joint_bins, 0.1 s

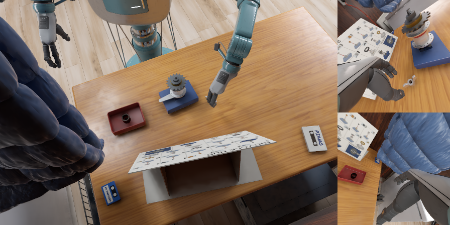R joints 98 36 -73 118 60 -97 75, 501 -118 297, 0 0 -100, 100 0 0, 96, tips 15 -12 123, 21 106 124, 4 106 125. L joints 24 62 -18 90 76 -55 -22, 504 426 66, -1 0 -100, -90 44 0, 47, tips 15 -16 124, 24 -78 126, 6 -78 126. Torso joints 280. Base. Camera 1052 413 988, -44 -16 -88, -14 98 -11

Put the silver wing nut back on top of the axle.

128 128 128 128 128 128 128 255 128 128 128 128 128 128 128 128 128 122 127 128 132 122 135 133 103 127 124 128 128 133 128 128 132 128 128 128 128 128
